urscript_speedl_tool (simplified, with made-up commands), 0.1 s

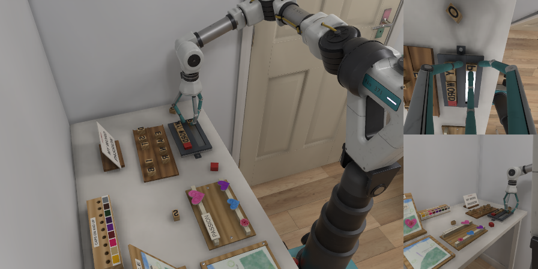R -42 859 1061, -1 100 -1, 99 1 -13, 34, tips 0 -29 200, 25 15 200, -9 6 200. Base. Camera 892, 0 66 75, 100 0 0

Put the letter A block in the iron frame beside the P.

speedl(in_tool([-0.011, -0.010, -0.069, 0.00, 0.00, 0.00]), a=5)
rq_move(206)
set_thumb([0.000, 0.000, 0.000])
set_index([0.000, 0.000, 0.000])
set_middle([0.000, 0.000, 0.000])
set_base([0.000, 0.000, 0.00])
